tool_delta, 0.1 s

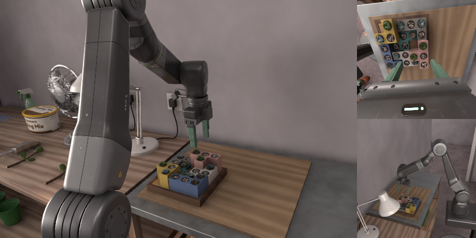R 35 403 853, 0 100 0, 54 0 84, 76. Camera 567, -3 36 93, 100 9 0

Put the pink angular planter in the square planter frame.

R498477472500500500500
